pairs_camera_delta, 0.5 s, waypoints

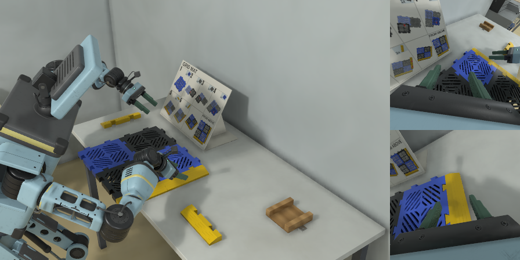R -61 166 1913, 57 30 76, 54 56 -63, 66. L -197 -101 2109, 77 63 2, -38 49 -79, 66. Base. Camera 1978, -3 -86 -51

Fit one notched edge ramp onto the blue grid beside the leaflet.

R: position x=+48 y=-66 z=-108 rotation rx=-3.4 ry=+14.3 rz=+27.9 | L: position x=+0 y=+0 z=+0
